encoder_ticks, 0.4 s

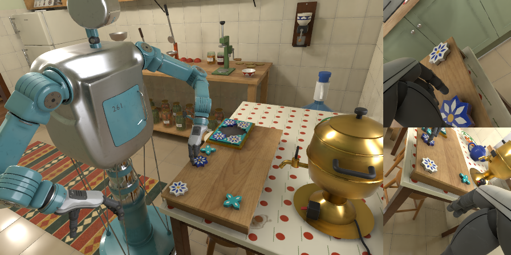R joints -16 43 34 126 82 -91 -45, 307 -369 196, 0 0 -100, 57 82 0, 96, tips 15 -12 123, 21 106 124, 4 106 125. L joints 51 49 -74 115 68 -49 -21, 363 105 101, 0 0 -100, -18 98 0, 42, tips 15 -8 124, 15 -85 125, 6 -44 74. Torso joints 340. Base. Camera 750 -607 694, -42 77 -48, 89 45 -8
1871,2532,2435,3477,2979,1015,1540,96,15,-12,123,21,106,124,4,106,125,2625,2600,1200,3357,2823,1489,1815,42,15,-8,124,15,-85,125,6,-44,74,340,0,0,2048

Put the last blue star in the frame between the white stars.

1871,2532,2435,3477,2979,1015,1540,96,15,-12,123,21,106,124,4,106,125,2609,2592,1193,3334,2814,1508,1799,38,15,-12,124,15,-82,125,6,-44,74,340,0,0,2048
